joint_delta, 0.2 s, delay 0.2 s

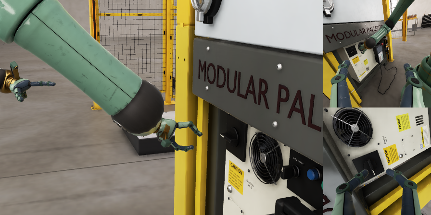R joints 40 40 -61 87 -18 -87 -62, 478 -302 665, 57 -71 -41, -7 46 -88, 29, tips 0 -20 97, 0 20 97. L joints 53 53 -72 85 -20 67 144, 377 100 764, -15 -99 -7, -96 16 -25, 83, tips 0 50 96, 0 -49 97. Torso joints 239. Camera -283 -617 962, 85 45 -25, 47 -88 0

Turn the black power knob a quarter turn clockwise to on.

R554440452285370624551500t500501500i500500501
